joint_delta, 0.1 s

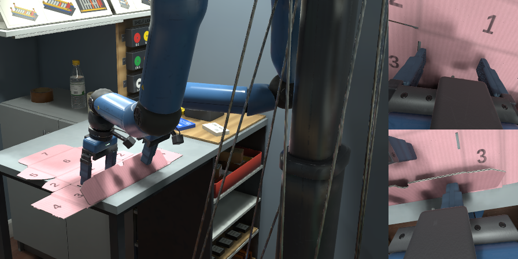R joints -27 -11 103 -10 -75 30, 410 -87 46, 34 -1 -94, -3 -100 0, 0. L joints -26 12 74 -4 -79 29, 493 31 17, 15 1 -99, 5 -100 0, 94. Torso joints 839. Base. Camera -445 995 627, 51 -79 -33, -84 -54 2

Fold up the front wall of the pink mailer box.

R540573412547444452500 L504503476504515495501 T499 B500500500
